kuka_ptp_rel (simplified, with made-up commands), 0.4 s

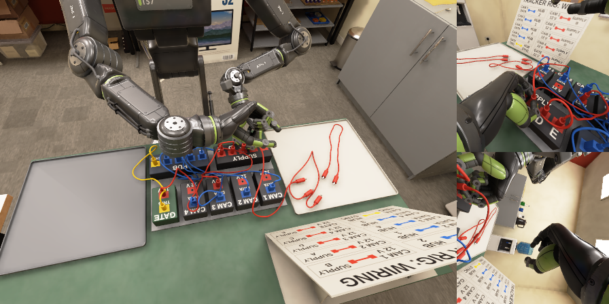R joints 66 -5 -61 39 134 -61 -156, 568 208 243, 44 84 -31, -83 51 22, 13, tips 15 27 124, 15 67 125, 6 43 74, -10 41 66, -22 39 59. L joints 28 45 -67 118 -14 -79 143, 476 179 66, 59 -38 -71, -57 -82 -4, 2, tips 18 -34 107, 19 -57 108, 7 -45 63, -10 -43 56, -22 -42 51. Torso joints 429. Base. Camera 848 23 625, -54 16 -82, 21 98 5

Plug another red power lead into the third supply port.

R: GRIP(13.0)
L: PTP_REL {A1 0.28, A2 -0.12, A3 0.09, A4 0.11, A5 0.34, A6 -0.33, A7 -0.55}
L: GRIP(0.0)
